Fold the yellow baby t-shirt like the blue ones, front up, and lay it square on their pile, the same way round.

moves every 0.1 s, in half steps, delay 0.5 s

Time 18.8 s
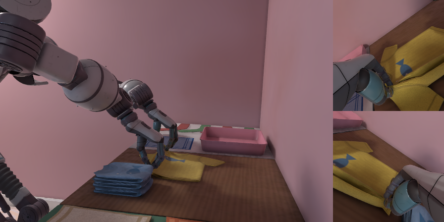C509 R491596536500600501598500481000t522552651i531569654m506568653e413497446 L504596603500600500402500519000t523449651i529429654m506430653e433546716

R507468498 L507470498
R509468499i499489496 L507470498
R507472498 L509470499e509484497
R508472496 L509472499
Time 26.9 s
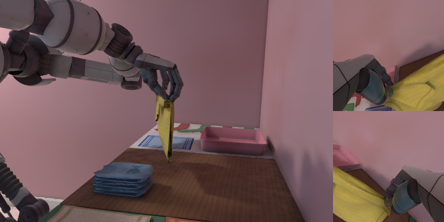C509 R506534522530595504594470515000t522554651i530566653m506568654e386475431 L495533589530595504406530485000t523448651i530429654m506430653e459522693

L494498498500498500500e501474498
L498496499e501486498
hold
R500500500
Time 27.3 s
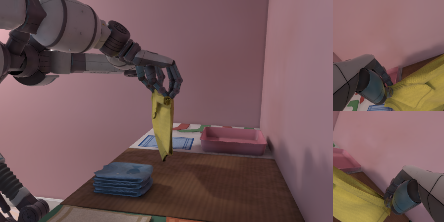C509 R505531521533594506592467520000t522554651i530566653m506568654e383476429 L491531587533594507408534480000t522448651i530429654m506430653e461505691

hold
hold
hold
hold
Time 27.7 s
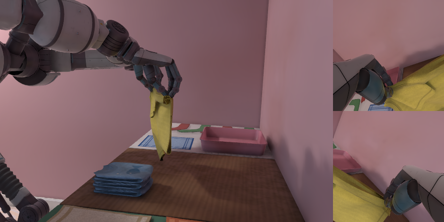C509 R505531520533594507592466521000t522554651i530566653m506568654e382476428 L490530586533594507408534479000t522448651i530429654m506430653e461501691

hold
hold
hold
hold
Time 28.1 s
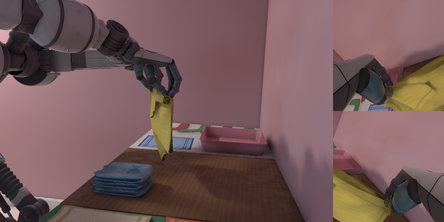C509 R505531520533594507592466521000t522554651i530566653m506568654e382476428 L490530586533594507408534479000t522448651i530429654m506430653e461501691

hold
R501500498501498498500
R503502499 L501500498501500498500e501492498
R506504500 L504498499e498482499
R510506501501500498500 L508496500501500498500e497480503
R511510504501500496500 L513496504501500498500e494478505
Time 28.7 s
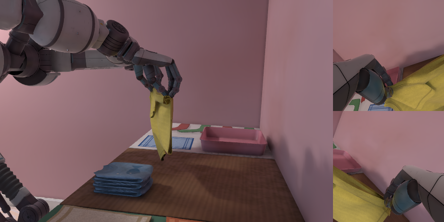C509 R505531520533594507592466521000t522554651i530566653m506568654e382476428 L490530586533594507408534479000t522448651i530429654m506430653e461501691

R513514504501500496500 L516496503501500496500e495476503
R518514503501500496500 L518496503501500496500e494476506
R520516504501500496500 L518498503501500496500e494478505
R520516504502500494500 L520502504502500494500e496484507
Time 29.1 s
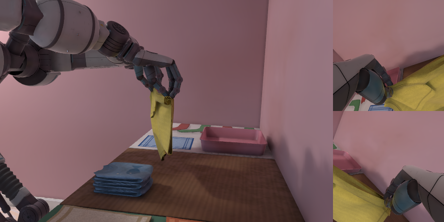C509 R506532520534594508591465521000t522554651i530566653m506568654e383477428 L491530586534594508409535479000t522448651i530429654m506430653e460498691

R522514505502500494500 L522506505500500494500e494488505
R522516505502500494500 L522512505500500494500e496496507
R524518505500500494500 L524516505502500494500e498504506
R523520507500500494500e510512501 L524518505502500494500e498508506
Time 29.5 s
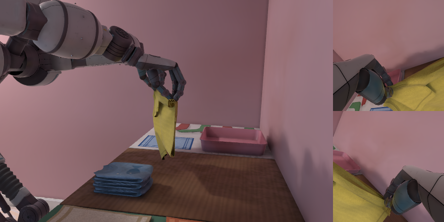C509 R510535521537593509590462521000t522554651i530566653m506568654e385480429 L495529587536593509410537480000t522448651i530429654m506430653e459494692

R524524505502500494500e516530503 L523524507502500494500
R525526506502500492500e518536503 L523526507500500494500
R526526504502500492500e518536503 L526524504500500494500e500508506
R525532506502500494500 L525530506502500494500
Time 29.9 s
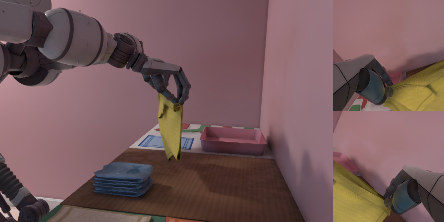C509 R514538522540591509589459521000t522554651i530566653m506568654e389484430 L499531588540591509411542480000t522448651i530429654m506430653e459492693

R525528506502500492500 L525528506502500492500
R527528506500500492500 L525528506500500492500
R525530506500500492500 L527528506500500494500
R525530506502500492500 L527530508500500494500
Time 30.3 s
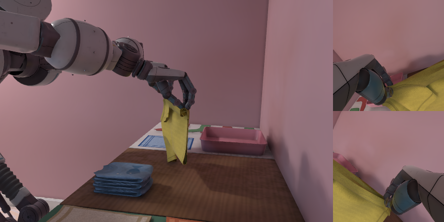C509 R520543524544589510587455520000t522554651i530566653m506568654e392489431 L505536589544589510413545480000t522448651i530429654m506430653e458495694

R525530506502500492500 L525530508502500492500
R527530506502500494500e519526512 L525530506502500492500
R528532504502500494500e521516515 L526532504500500494500
R525530506500500492500e517520512 L525532506500500494500
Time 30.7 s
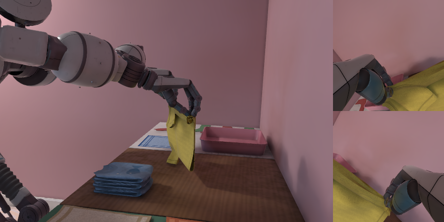C509 R525549525549587511584450520000t522554651i530566653m506568654e396497433 L510542591548587511415549480000t522448651i530429654m506430653e458498694

R524532505500502492500e517524512 L525532508502500494500
R525530506502500494500e519518514 L525530506502500494500
R528524504502500494500e519520514 L525526506500502492500e497526501
R524530505502500494500e517522514 L524528505e497530501
